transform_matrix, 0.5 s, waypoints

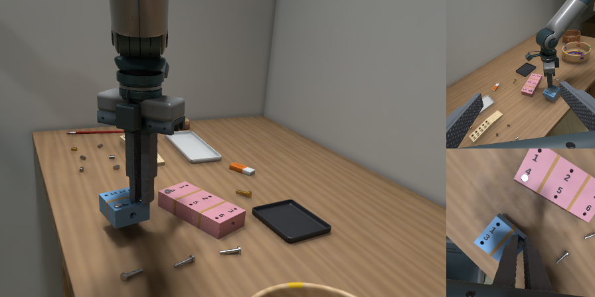R 553 -469 76, 0 -2 -100, 0 -100 2, 11. L 602 -125 414, 20 -86 -47, -98 -19 -7, 128. Camera 11 -798 392, 89 32 -34, 36 -93 7
right matrix: 1.000 -0.001 0.001 0.553 -0.001 -1.000 -0.019 -0.469 0.001 0.019 -1.000 0.076; gripper: 0.011
left matrix: 0.027 -0.980 0.199 0.602 -0.474 -0.188 -0.860 -0.125 0.880 -0.071 -0.469 0.414; gripper: 0.128

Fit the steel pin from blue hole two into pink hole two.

right matrix: 1.000 -0.001 -0.002 0.553 -0.001 -1.000 -0.018 -0.469 -0.002 0.018 -1.000 0.086; gripper: 0.000
left matrix: 0.027 -0.980 0.200 0.602 -0.473 -0.188 -0.861 -0.125 0.881 -0.071 -0.468 0.414
